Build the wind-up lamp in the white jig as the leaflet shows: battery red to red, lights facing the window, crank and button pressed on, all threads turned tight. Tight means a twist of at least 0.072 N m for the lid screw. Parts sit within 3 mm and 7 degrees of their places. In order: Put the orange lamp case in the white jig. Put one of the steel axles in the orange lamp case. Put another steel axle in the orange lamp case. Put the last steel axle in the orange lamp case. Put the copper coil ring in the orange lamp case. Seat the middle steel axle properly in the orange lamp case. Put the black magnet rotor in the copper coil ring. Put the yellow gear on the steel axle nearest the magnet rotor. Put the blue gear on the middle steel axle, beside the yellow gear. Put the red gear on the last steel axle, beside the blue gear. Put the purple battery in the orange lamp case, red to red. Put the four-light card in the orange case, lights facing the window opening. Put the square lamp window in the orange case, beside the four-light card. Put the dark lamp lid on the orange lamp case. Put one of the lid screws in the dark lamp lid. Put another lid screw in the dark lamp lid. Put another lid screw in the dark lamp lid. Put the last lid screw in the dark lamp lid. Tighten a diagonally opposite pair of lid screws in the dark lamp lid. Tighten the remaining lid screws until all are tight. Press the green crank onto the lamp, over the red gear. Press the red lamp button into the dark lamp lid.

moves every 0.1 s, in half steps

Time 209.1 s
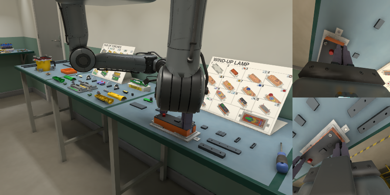C520 R539599438500600500517500402008e514532357 L520599476500600500564500577007e436533461

R500500500500614500500 L498502501500614500500
R500500500498614501500 L498502501500616500500
R500500500498616501500 L498502501500616500500e521496527
R500500500500616500500e495500512 L498502501501614502500e510496515
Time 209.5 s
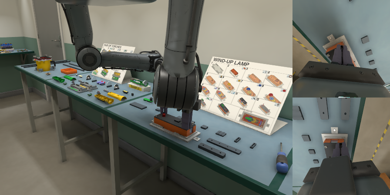C520 R539599439500600500434500425008e513533364 L520599476500600500600500498007e440533466

R499502498500614500500e498498496 L498502501501614502500e503498505
R499500498500614500500e499498498 L500502500500616500500e501500502
R500500500500616500500e504500498 L498502501500616500500e498500501
R502500499500616500500e500500500 L500502500500614500500e499500503
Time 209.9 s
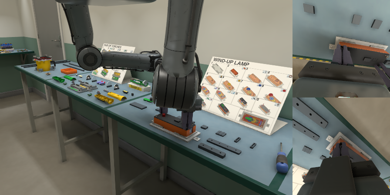C520 R539599438500600500400500504008e513533363 L520599476500600500561500421007e441533467

R500500500500616500500e500500500 L500502500500616500500e499500503
R499500498500602500500e501500502 L500502500500600500500e498500501
R499500498500558500500 L500502500500556500500
hold
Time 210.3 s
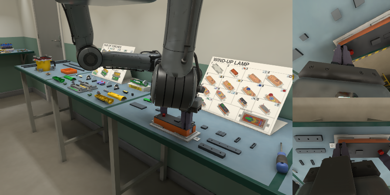C520 R539599438500600501419500558008e512533364 L520599476500600500508500400007e441533467

hold
hold
R500500500498500501510 L500502500500498500512
R500500500498500501507
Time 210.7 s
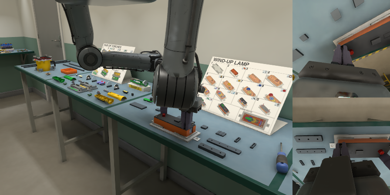C520 R539599438500600500419500559008e513533364 L520599476500600500507500400007e441533467

hold
hold
hold
hold
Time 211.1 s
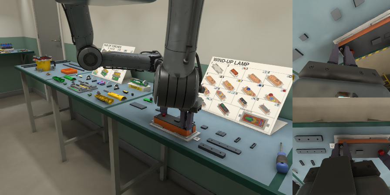C520 R539599438500600500419500559015e513533364 L520599476500600500507500400019e441533467

R502500499502472499500 L500498500500472500500
R502500499502426499500 L500498500500426500500
R499500498500394500500 L501500497500394500500
R500500500500384500500 L501500497500384500500
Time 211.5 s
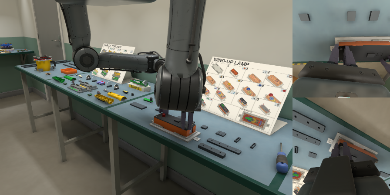C520 R539599438500600500400500502015e514533360 L520599476500600499563500422019e439533463

R500500500500386500500 L500500500502384499500
R498500501500386500500 L498500501502386499500
R500500500501384502500 L498500501500386500500
R500500500501384502500 L500500500500386500500
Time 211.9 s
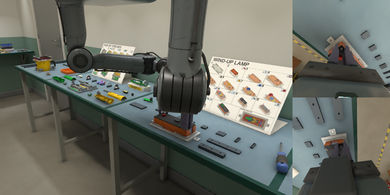C520 R539599438500600500428500431015e515532355 L520599476500600500599500489019e434533459

R500500500500386500500 L502500499500384500500
R500500500500386500500 L501500502500384500500
R500500500501384502500 L500500500500386500500
R500500500501386502500 L500500500501386502500
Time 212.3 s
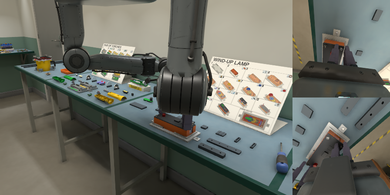C520 R539599438500600500509500400015e515532352 L520599476500600499571500571019e432533457

R498500501500386500500 L500500500501384502500
R501500502500384500500 L501500502502384499500
R501500502500384500500 L500500500502384499500
R498500501501384502500 L500500500500384500500
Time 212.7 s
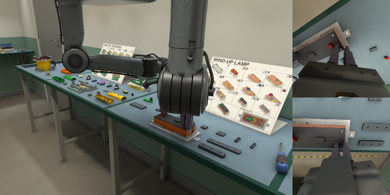C520 R539599438500600500583499444015e516532352 L520599476500600500489500599019e432533457

R500500500501384502500 L500500500500386500500
R500500500500386500500 L500500500500386500500e522498495
R500500500500386500500 L500500500500384500500
R502500499500384500500e514504522 L502500499500384500500
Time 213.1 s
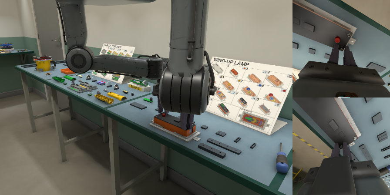C520 R539599438500600500591500540015e517532354 L520599476500600500410500543019e436533455

R500500500500384500500 L500500500501386502500
R500500500500384500500 L501500502501386502500
R500500500500386500500 L500500500500384500500
R500500500498386501500e515502519 L500500500500384500500e525496484
